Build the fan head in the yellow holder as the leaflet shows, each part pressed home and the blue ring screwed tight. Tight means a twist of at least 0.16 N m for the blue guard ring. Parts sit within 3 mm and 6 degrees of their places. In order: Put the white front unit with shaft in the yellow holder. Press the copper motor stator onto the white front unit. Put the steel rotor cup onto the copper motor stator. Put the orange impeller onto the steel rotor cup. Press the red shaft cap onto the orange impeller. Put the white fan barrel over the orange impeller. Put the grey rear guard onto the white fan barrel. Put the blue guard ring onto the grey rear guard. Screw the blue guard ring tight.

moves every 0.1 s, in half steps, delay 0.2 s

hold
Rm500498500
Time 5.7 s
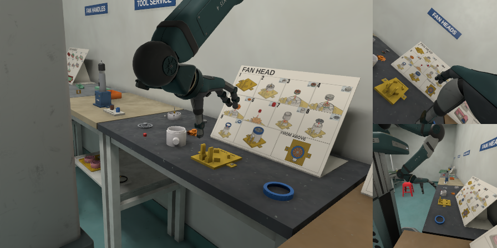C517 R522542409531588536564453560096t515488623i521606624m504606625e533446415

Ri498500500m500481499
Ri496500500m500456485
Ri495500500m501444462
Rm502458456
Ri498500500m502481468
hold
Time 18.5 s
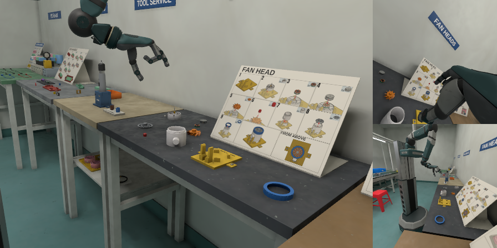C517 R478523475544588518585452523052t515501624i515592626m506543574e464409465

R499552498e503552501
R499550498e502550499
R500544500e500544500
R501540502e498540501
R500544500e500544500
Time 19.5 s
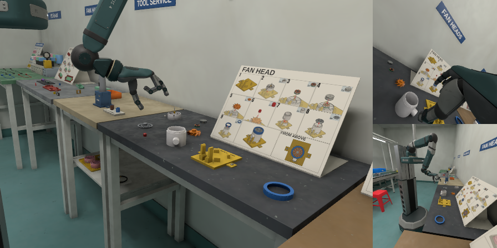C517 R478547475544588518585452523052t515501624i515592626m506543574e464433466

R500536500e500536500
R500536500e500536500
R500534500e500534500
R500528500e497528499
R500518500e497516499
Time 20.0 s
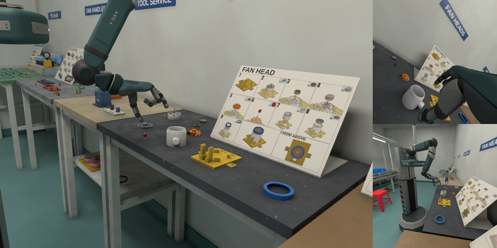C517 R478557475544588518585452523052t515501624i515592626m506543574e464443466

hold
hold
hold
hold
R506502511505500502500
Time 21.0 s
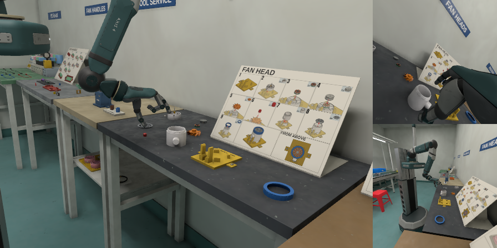C517 R481562480542588523586454520052t515501624i515592626m506543574e463445468

R538508595528500517500
R533508599528500517500
R527508599527500520500
R523508600527500520500
R518508602525500520500
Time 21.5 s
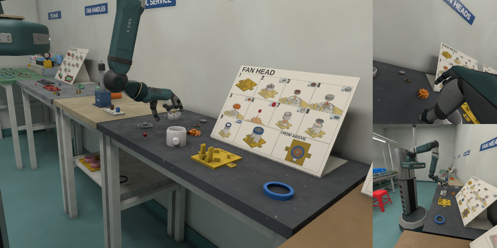C517 R491564504529584545593463509052t515501624i515592626m506543574e458444478

R513508602522500519500
R509508602522500519500
R502510602522500519500
R499508603521500522500
R495508600519502521500
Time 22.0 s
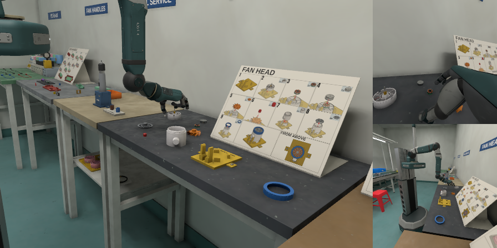C517 R495566532515576563598480502052t515501624i515592626m506543574e452446489

R494506586515500518500
R493506565512500515500
R493504543508500510500
R495502527506500504500
R497500516503500503500
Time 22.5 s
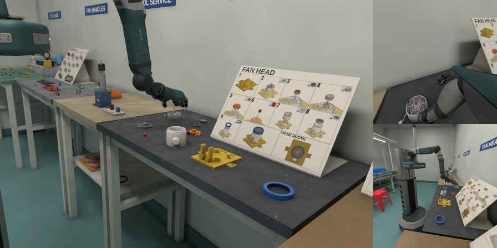C517 R494568556503566575600497499052t515501624i515592626m506543574e446452498

R499502509
hold
R500500500
hold
hold
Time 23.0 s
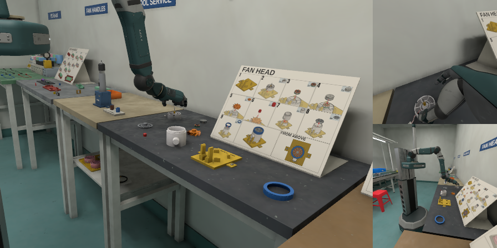C517 R493568561501564576600500499052t515501624i515592626m506543574e445453499

hold
R499518509
R499536520500498500500
R498544524500496500500
R498540522
R498532518
R500522511500498500500
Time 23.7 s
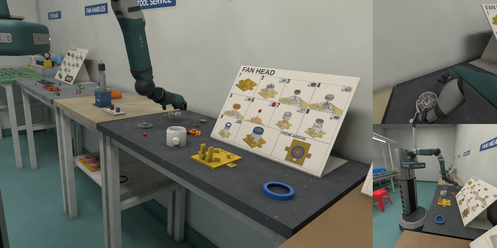C517 R493575565499564576600500501052t515501624i515592626m506543574e444462501

R500514506
R500506504
hold
R500502500
hold
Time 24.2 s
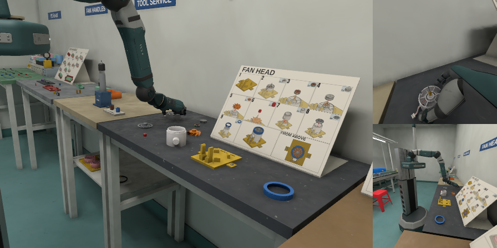C517 R493580568499564576600500502052t515501624i515592626m506543574e443466502

hold
Rt500505500i500496500
hold
Rt500505500
Rt500505500i500496500
Rt500505500i500496500
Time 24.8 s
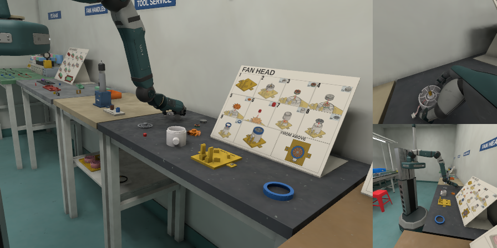C517 R493580568499564576600500502044t515506624i515588626m506543574e443467502

Rt500505500i500496500
Rt500504500i500496500
Rt500504500i500496500
Rt500499500i500501500
Rt500503500i500497500m500500499
Rt500508500i500493500m500500497
Rt501511499i501489499
Rm500500497
R501498502487494499500t501511499i501489499m500500497
R501496504471486498500m500500497
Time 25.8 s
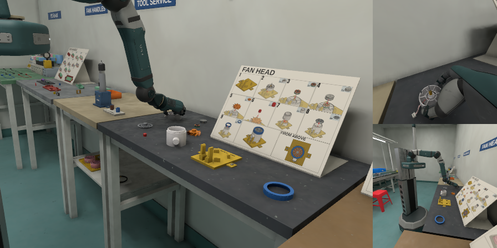C517 R493580568499564576600500502037t515512624i515583626m506544571e443467502

R502494506457474495500t500511499m500500497
R504492509448466492500m500500497
R502492510446458488500
R501494508449454485500m500500497
R501496508454450481500
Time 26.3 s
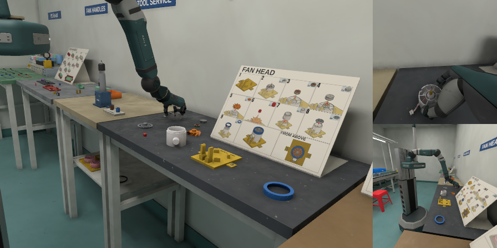C517 R493580568490584554598499519036t516512624i516583625m506544567e443460502

R499496509460448479500
R497498510463446476500m500501498
R497498508467444474500
R493500505472444470500
R493500505475444469500
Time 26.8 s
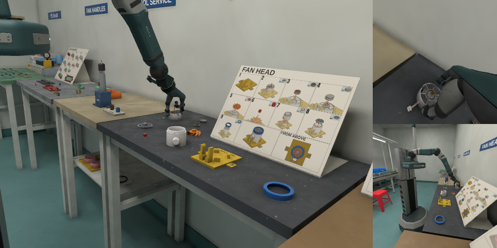C517 R493580569492599511579499562036t515512624i516583625m506544564e441458503

R491502504478444465500
R492502501481446462500
R491502499484448459500
R491502499487450456500
R490504497492452452500
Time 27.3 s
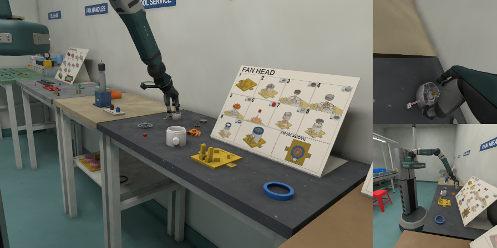C517 R492580569523597491537499593037t515512624i516583625m506545563e439457505

R490506497495456448500
R492506497498466456500
R496504495501478468500
R499502496500490483500
R499502498500496494500
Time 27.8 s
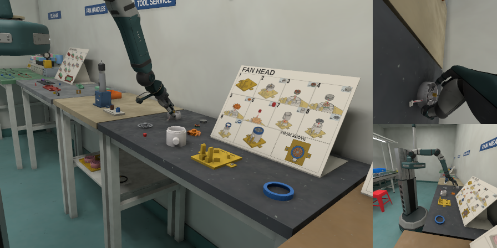C517 R491580569565575504495500600037t515512624i515583625m506545563e437459507

hold
R500500500
Rt500508500i500492500
Rt500503500i500497500
Rt500499500i500501500
Rt500497500i500503500
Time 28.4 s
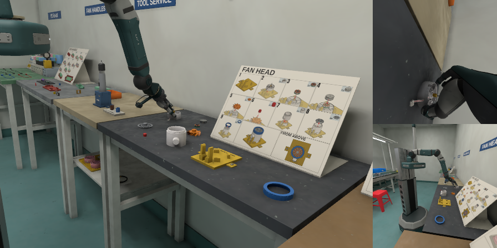C517 R491580569569572506492500600037t515512624i515583625m506545563e437460507

Rt500495500i500505500
Rt500489500i500510500m500499505
Rt500492500i500507500m500498507
Rm500498508
Rm500500506
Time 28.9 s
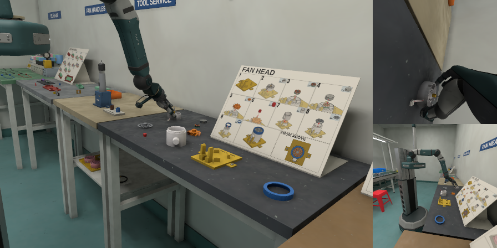C517 R491580569569572506492500600049t515504625i515591626m506544565e437460507

R500494500m500501504
R500486500501502502500
R503482501500510517500
R507482502500522534500m500500501
R510486503501538549500
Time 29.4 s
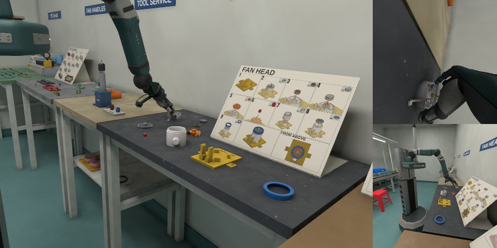C517 R491579569569572506492500600052t515501624i515593625m506543573e437459507

R511490502507550557500
R511494502511560558500
R511494500516564554500
R508496499522566547500
R509498496527568543500
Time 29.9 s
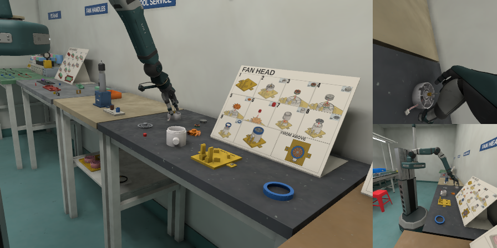C517 R493576569525596491535499594052t515501624i515593625m506543574e439454505

R508500493532570539500
R505502492537568535500
R503502490543566529500
R502502489549564526500
R501504487555560522500
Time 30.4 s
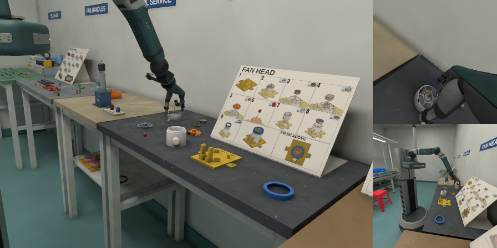C517 R493576569491599513581500559052t515501624i515593625m506543574e441454503

R499506487560554518500
R498508490554540512500
R497506493541526506500
R499504496524514502500
R499502498
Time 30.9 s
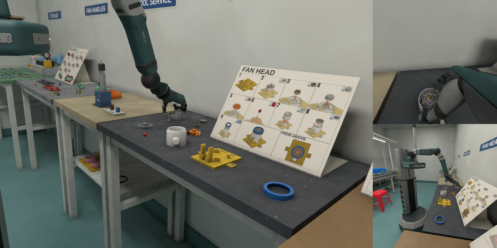C517 R493577568494575565600500510052t515501624i515593625m506543574e443460502

hold
hold
hold
R498508501
R498516501
R500516500
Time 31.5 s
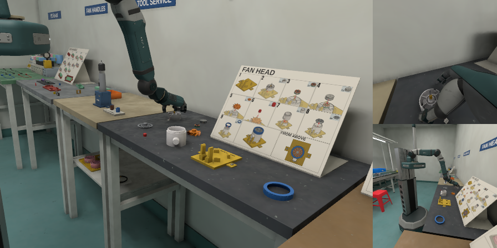C517 R493577568496570571600500506052t515501624i515593625m506543574e443461502

R500512500500500500500
hold
R500502500
hold
hold
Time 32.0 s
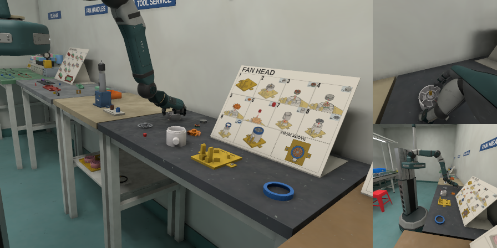C517 R493580568496571571600500506052t515501624i515593625m506543574e443464502

Rt500505500i500495500
hold
Rt500505500
Rt500505500i500495500
Rt500505500
Ri500495500
Rt500504500i500495500
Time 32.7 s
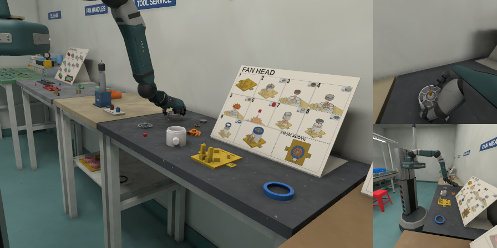C517 R493580568496571571600500506044t515506624i515587625m506543574e443464502

Rt500504500i500495500
Rt500499500i500500499
Rt500503500i500497500
Rt501507500i501493500m500500497
Rt501511500i501489500
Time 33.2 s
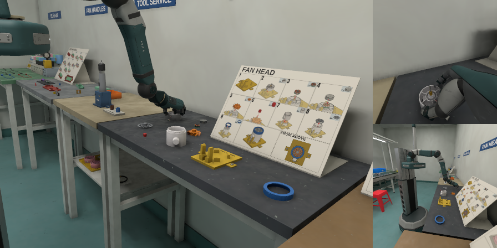C517 R493580568496571571600500506038t515510624i515583625m506543574e443464502

R500500500498498501500m500500497
R501498502489494498500t500511499i500489499m500500497
R501498504478486498500m500500497
R500496506464478495500i501489499m500500497
R501496508457470493500m500500497
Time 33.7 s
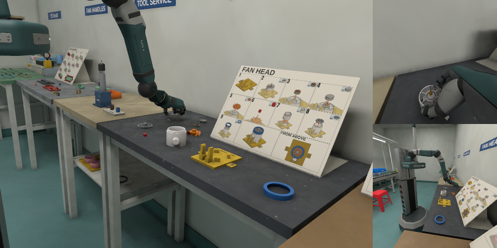C517 R493580568495573568600499508036t516512625i515581626m506544570e443463502

R501496508457464488500
R501496508458460486500m500500497
R499498509462458484500
R498498507466458485500m500500497
R498498505473464487500
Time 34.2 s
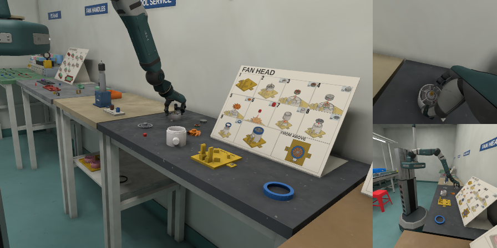C517 R493580569487593535593499536035t516512624i515581625m506544566e442458502

R499500503481474490500
R498500501492486495500m500502499
R498500501499498498500
R501502497512518508500
R502502495523534515500
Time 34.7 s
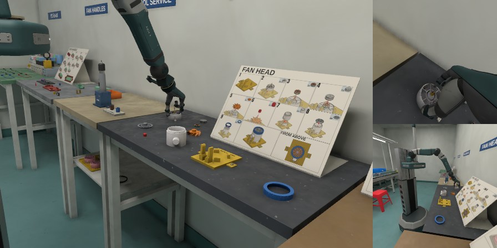C517 R493580569492599512580500560035t516512624i515581625m506545563e441457503

R502502495519526512500
hold
R501500497501502502500
hold
hold
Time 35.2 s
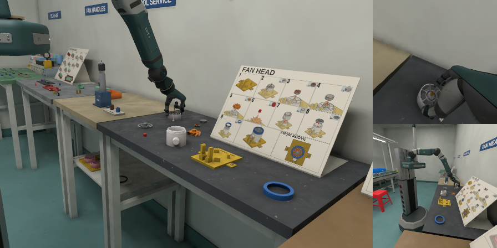C517 R493580569488596525589500546036t515512624i516581625m506546563e442457503

R502492499
R502480499
R500462500
R500450500
R498452501
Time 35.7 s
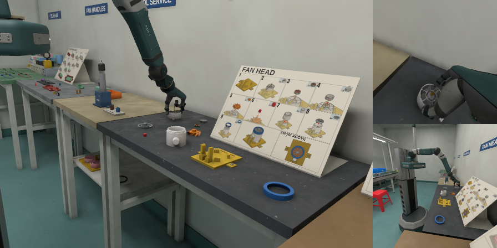C517 R493576568487596525589500546036t515512624i516581625m506546563e442454502

R498462501
R498474501
R500484500
R501490502
hold
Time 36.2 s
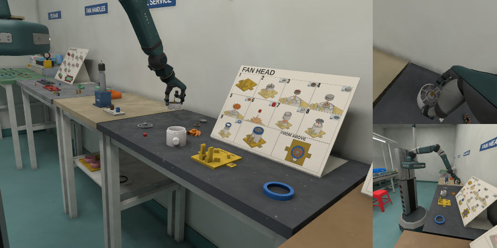C517 R493567568487596525589500546036t515512624i516581625m506546563e441446501

R500498500
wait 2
Rt502510499
R501500497
R506500487500502500500
R512498474500504500500
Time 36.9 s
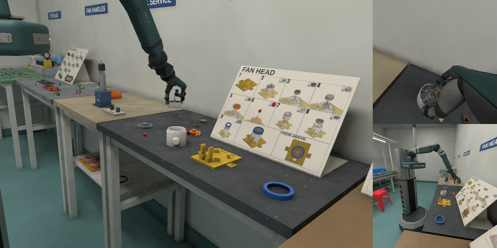C517 R493566569487596525589500546036t515512624i516581625m506546563e441445501

R522498455500508500500
R530498437500510500500
R536496420500514500500
R538496409500516500500
R537496400500518500500
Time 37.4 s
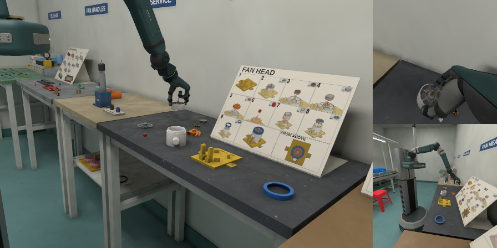C517 R499566555490596526592500538036t516512624i515581625m506546563e445441495

R536496397500518500500
R533496395499518498500
R531496396499518498500
R529498395498518501500
R529496395498520501500
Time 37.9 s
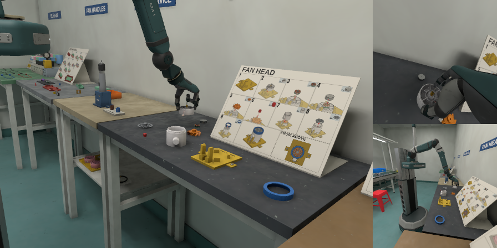C517 R507565531494596528597499524036t516512624i515581625m506546563e450437486

R529496395500520500500
R530496394499520498500
R530496394499520498500
R531496396498520501500t499510499
R533496395498520501500
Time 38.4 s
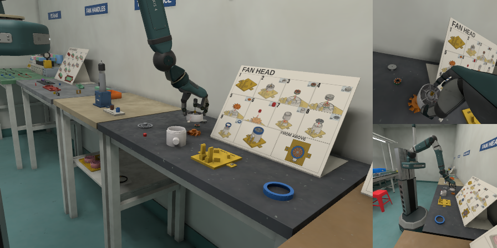C517 R514564504500596528600498506036t516512624i515581625m506546563e456433473

R535496395500520500500
R533496395499522498500
R533494395499520498500
R530494394498520501500
R527496396498520501500
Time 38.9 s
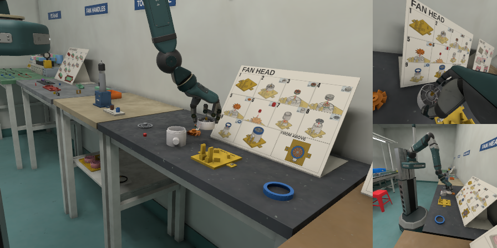C517 R523563477505596527599498487036t515512624i515581625m506546563e460431458

R521500409500518500500
R515502426499514498500
R509502450499510498500
R503504469
R500506483t501510499
